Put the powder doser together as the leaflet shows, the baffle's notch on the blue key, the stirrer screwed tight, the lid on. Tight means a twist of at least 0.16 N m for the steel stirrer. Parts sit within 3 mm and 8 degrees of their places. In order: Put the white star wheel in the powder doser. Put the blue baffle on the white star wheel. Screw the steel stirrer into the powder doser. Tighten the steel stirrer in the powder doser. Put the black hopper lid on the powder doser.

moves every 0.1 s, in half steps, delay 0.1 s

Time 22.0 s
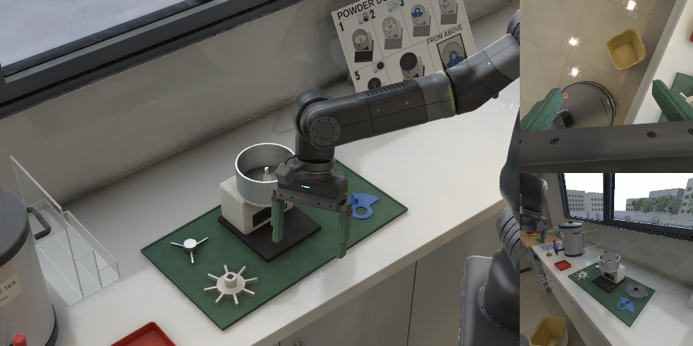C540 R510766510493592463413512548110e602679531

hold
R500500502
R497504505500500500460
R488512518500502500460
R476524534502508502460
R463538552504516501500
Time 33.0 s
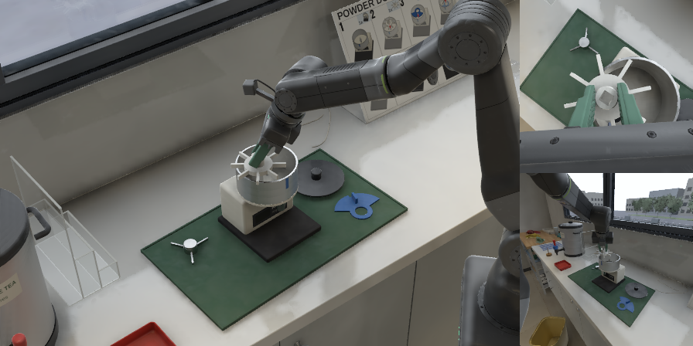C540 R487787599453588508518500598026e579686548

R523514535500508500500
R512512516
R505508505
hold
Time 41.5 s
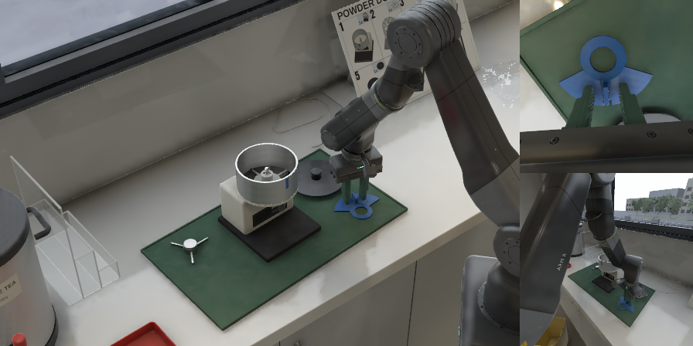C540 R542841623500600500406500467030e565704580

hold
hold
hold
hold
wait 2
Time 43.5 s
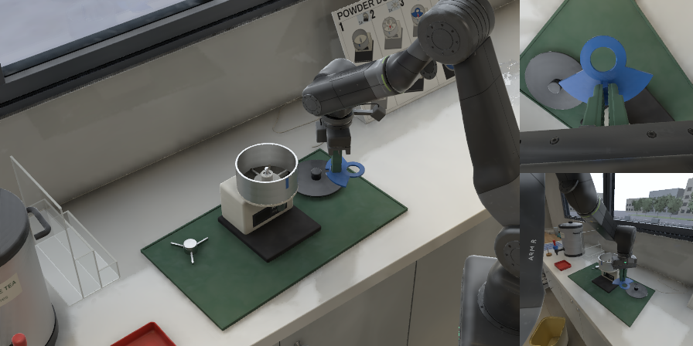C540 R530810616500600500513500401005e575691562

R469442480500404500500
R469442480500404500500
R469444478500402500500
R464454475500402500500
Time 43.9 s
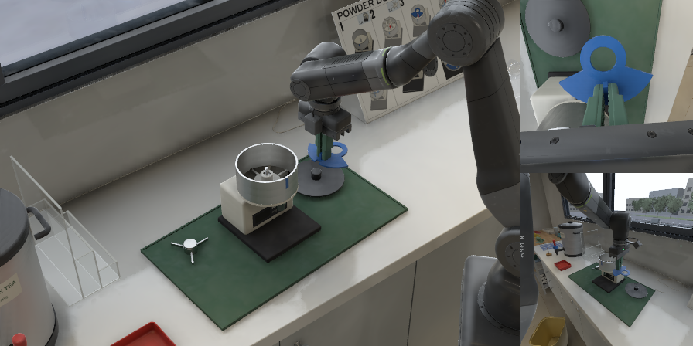C540 R523797612500600500576500435005e578688557

R456466472500402500500
R445480467500398500500
R441492464500396500500
R440500462498406500500
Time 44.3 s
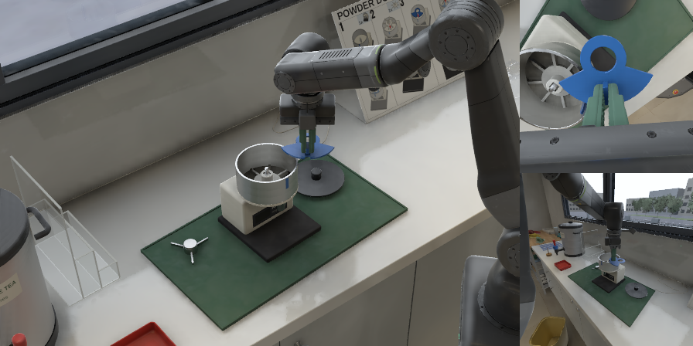C540 R513790606500600500600500504005e576688554

R445502465498422500500
R456508474500448502500
R471512480500472502500
R486510488500488502500
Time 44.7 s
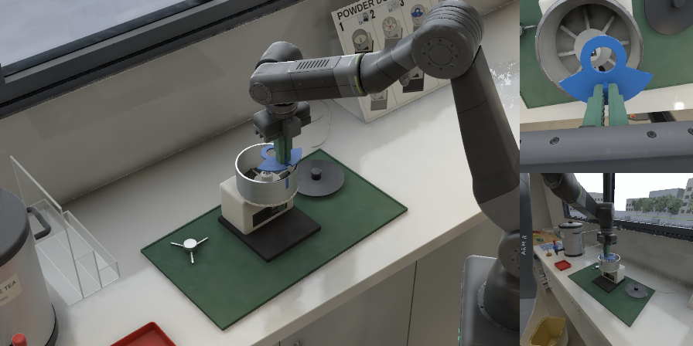C540 R500791599500600500580500560005e568691552

R497508496
R502506500
R502502500500500500500
hold
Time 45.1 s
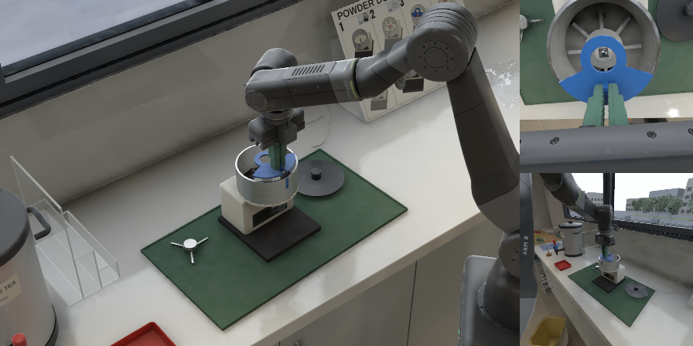C540 R498793598500600500578500563005e567692552

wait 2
R502500498
R502502498
R502506498
R502508498
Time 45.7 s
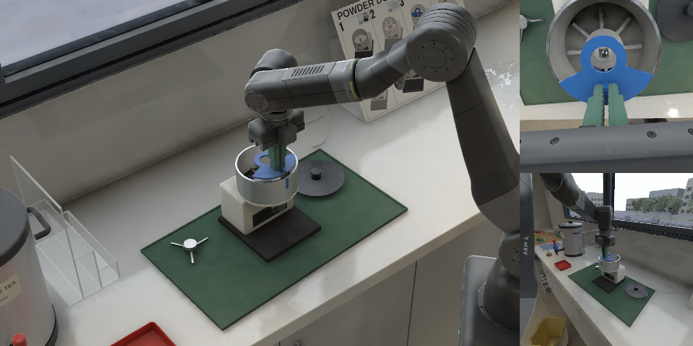C540 R498793598500600500578500563005e567692552

R502510498
R502510500
R502508500
R502508498
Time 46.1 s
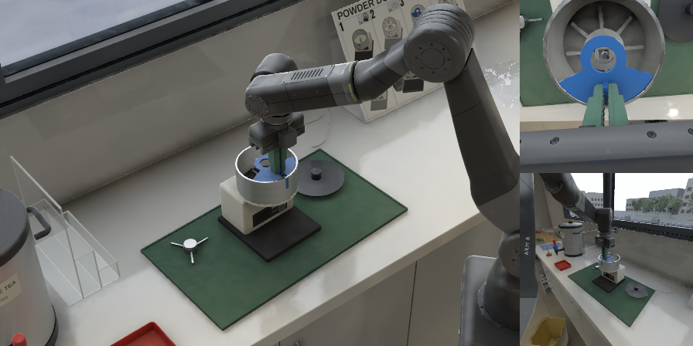C540 R498796598500600500578500563005e566693553

R502510498
R502510500
R502510500
R502510498
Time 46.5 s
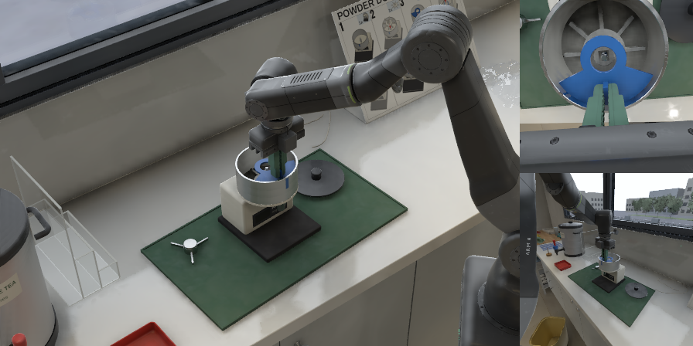C540 R498798598500600500578500563005e565693553

R502510498
R504510499
R504510499
R502510500
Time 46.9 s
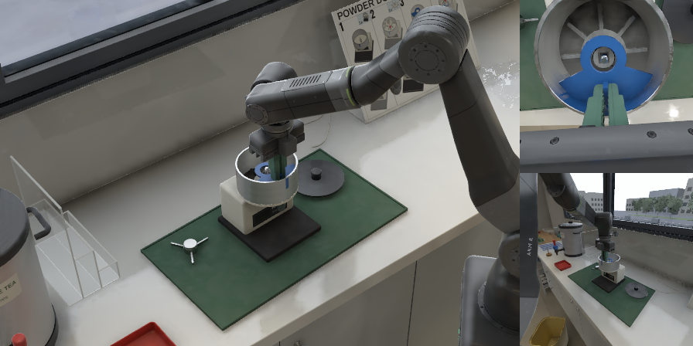C540 R499801598500600500578500563005e564694554

R500508498
R500508498
R502510498
R502510500
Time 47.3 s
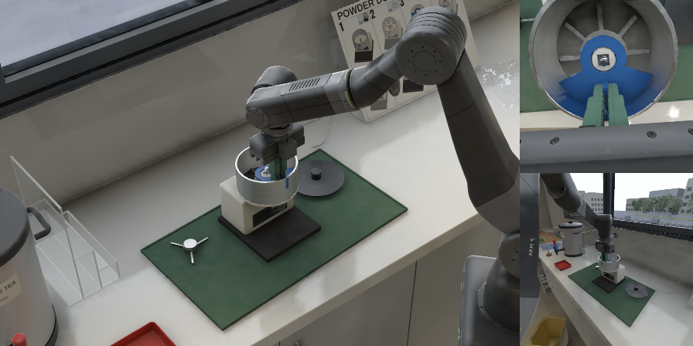C540 R498803598500600500578500563005e563694554

R502510500
R502510500
R502510498
R502510498
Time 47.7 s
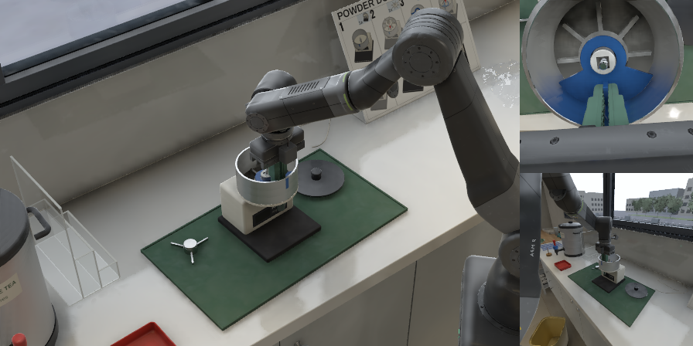C540 R498806598500600500578500563005e562695554

R504508497
R504504499
R502500500
hold
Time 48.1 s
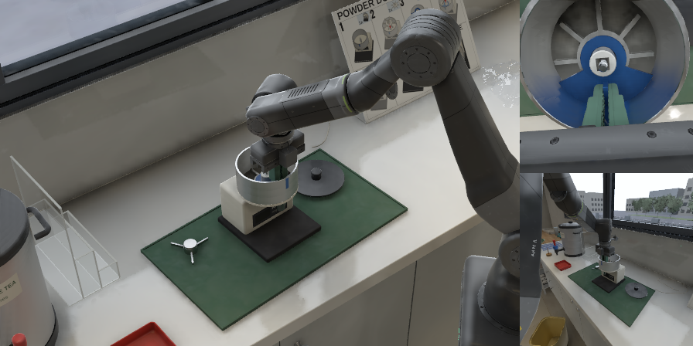C540 R499807598500600500578500563005e561696555

hold
R502500498500498500513
hold
hold
hold
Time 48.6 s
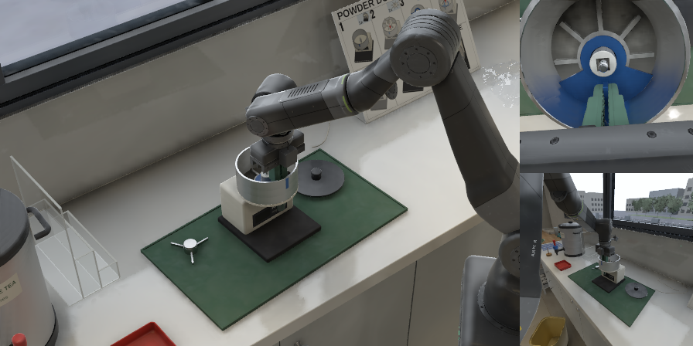C540 R498807598500600500577500564005e561696555

hold
R502498500
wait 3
R502486498
R502470498
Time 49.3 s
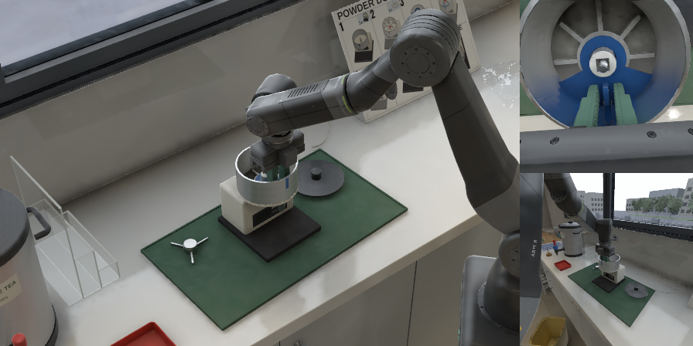C540 R498807598500600500577500564018e562695555

R500448498
R496430499500498500532
R483428494
R466442490500496500500
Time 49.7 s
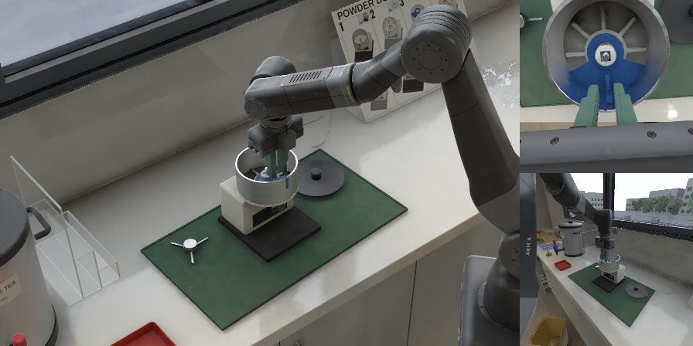C540 R497795598500600500577500564018e565693553

R442466486500494500500
R425484482
R417496481500496500500
R414500479500494500500
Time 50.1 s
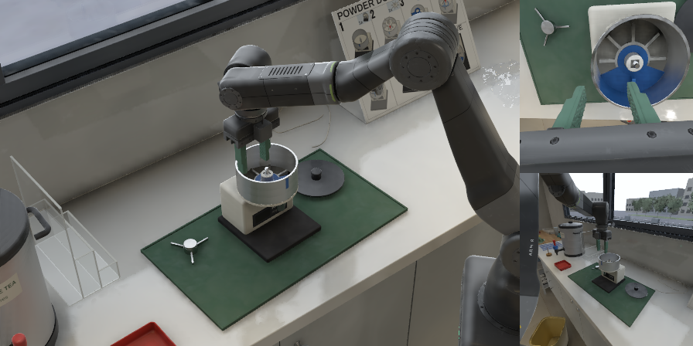C540 R484789595500600500575500567050e560696552

R415506481
R419516481500496500500
R431538483500494502500
R444558487500494502500
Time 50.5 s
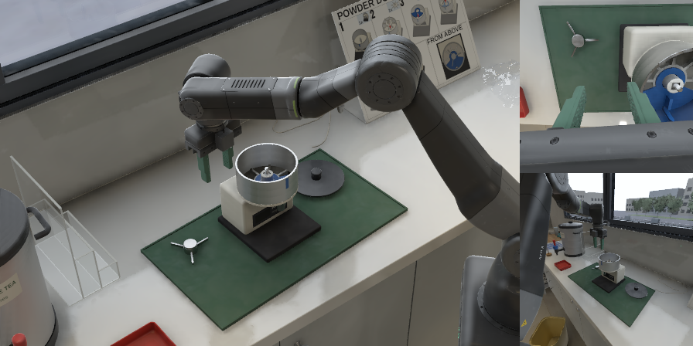C540 R465792591501600500572499570050e547706552

R456574490500496502500
R462586491500496500500
R465590493500494500500
R469590492
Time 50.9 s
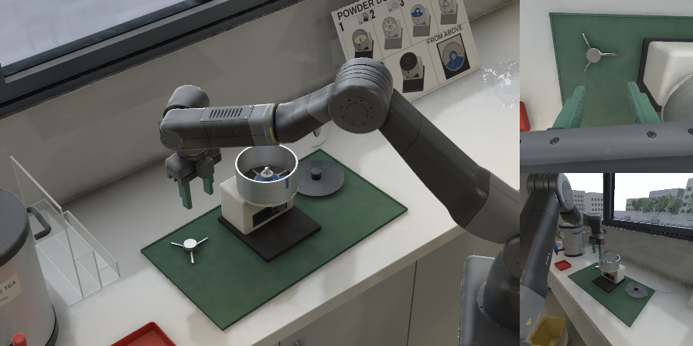C540 R455809589501600500569499572050e535717552

R473582494500498502500
R479570495500498502500
R489550495500498502500
R495530497
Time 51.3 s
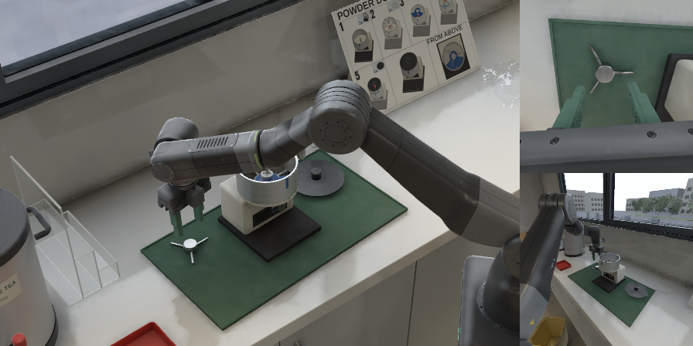C540 R449826587501600500568499574050e527728553

hold
R502502500
hold
hold
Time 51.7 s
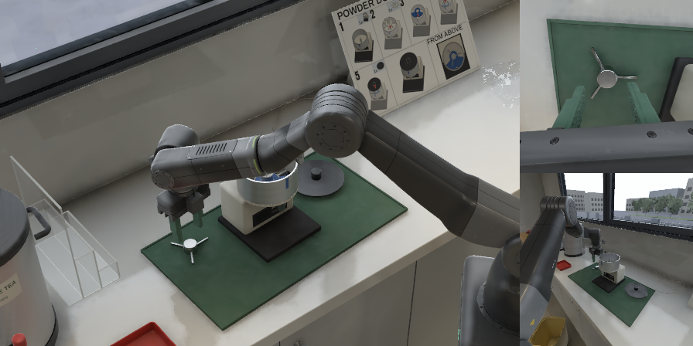C540 R449829587500600500567500574050e526730553

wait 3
R500498502
hold
R502498500
hold
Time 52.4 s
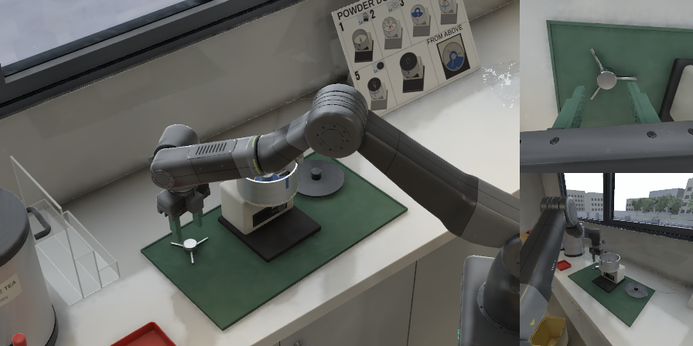C540 R449829588500600500567500574050e526731553

hold
R502508500
R504518499
R504532497
R504538497
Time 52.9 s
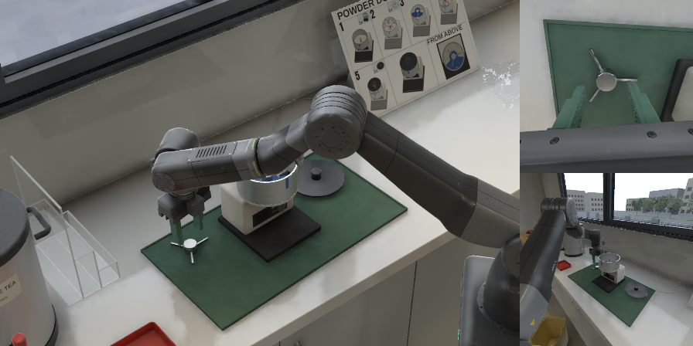C540 R449832588500600500567500574050e525731553

R502534500
R502526500
R502518500
R502510500
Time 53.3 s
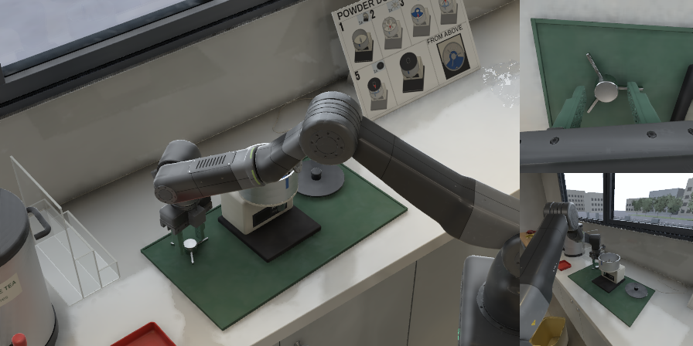C540 R449839587500600500567500574050e523735554

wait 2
R502498498500500500460
R502498498500500500460
R502498500500500500460
R502498500
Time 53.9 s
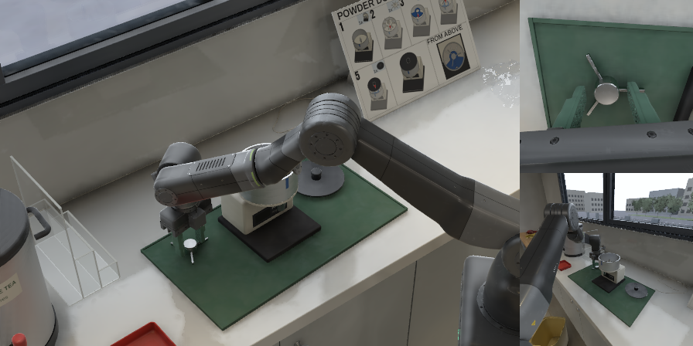C540 R449840587500600500567500574049e523736554

R502498500500500500460
R502498500500500500471
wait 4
R502490500
R502476500
